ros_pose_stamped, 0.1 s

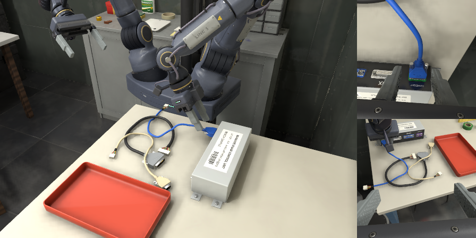R 429 -70 1143, 13 81 -57, 99 -8 11, 110. L 342 304 962, -9 50 -86, -99 -17 0, 43. Camera 970 656 1487, -67 -47 -58, -57 82 0
right_pose: {position: {x: 0.4289, y: -0.0700, z: 1.1432}, orientation: {x: -0.633, y: -0.618, z: -0.375, w: 0.277}}
right_gripper: {position: 0.1100}
left_pose: {position: {x: 0.3418, y: 0.3038, z: 0.9621}, orientation: {x: -0.737, y: 0.623, z: 0.201, w: 0.168}}
left_gripper: {position: 0.0433}

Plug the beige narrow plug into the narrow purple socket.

right_pose: {position: {x: 0.4286, y: -0.0704, z: 1.1432}, orientation: {x: -0.633, y: -0.618, z: -0.375, w: 0.277}}
left_pose: {position: {x: 0.3781, y: 0.2966, z: 0.9756}, orientation: {x: -0.732, y: 0.629, z: 0.200, w: 0.170}}
